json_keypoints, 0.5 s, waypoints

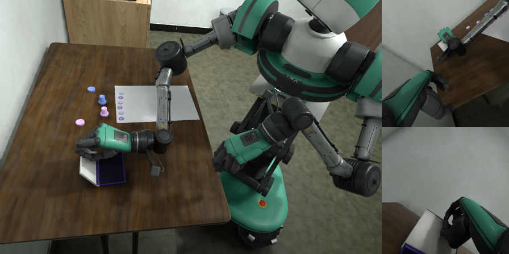R 711 -340 69, 62 -57 -54, 41 -35 84, 0, tips 18 41 105, 19 54 108, 7 45 63, -10 43 56, -22 42 51. L 494 -8 110, -1 0 -100, -75 66 1, 38, tips 15 -20 124, 24 -73 125, 6 -73 125, -10 -40 66, -21 -39 60. Camera 965 86 655, -65 -32 -69, -57 81 16
{"right": {"points": [636.2, -271.2, 134.1, 706.6, -336.0, 61.0, 714.8, -343.0, 77.8], "thumb": [17.7, 41.0, 105.5], "index": [19.1, 53.8, 107.6], "middle": [6.5, 44.8, 62.5], "ring": [-10.5, 42.7, 56.0], "little": [-22.1, 42.1, 50.8]}, "left": {"points": [494.9, -8.7, 229.8, 472.5, 10.9, 109.9, 516.0, -27.8, 109.6], "thumb": [15.0, -19.9, 124.2], "index": [23.9, -73.4, 125.4], "middle": [5.8, -72.8, 125.3], "ring": [-9.7, -40.1, 66.4], "little": [-21.5, -39.0, 59.9]}}

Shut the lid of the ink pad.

{"right": {"points": [615.5, -253.1, 140.0, 686.2, -318.0, 67.3, 694.5, -325.0, 84.4], "thumb": [17.7, 43.4, 103.5], "index": [19.0, 52.4, 107.2], "middle": [6.5, 44.3, 65.4], "ring": [-10.4, 41.6, 58.7], "little": [-20.9, 40.7, 53.3]}, "left": {"points": [494.7, -8.5, 229.8, 472.3, 11.2, 110.0, 515.8, -27.6, 109.7], "thumb": [15.1, -19.9, 124.2], "index": [23.8, -73.6, 125.4], "middle": [5.8, -73.0, 125.3], "ring": [-9.8, -40.0, 66.7], "little": [-20.5, -39.0, 59.9]}}
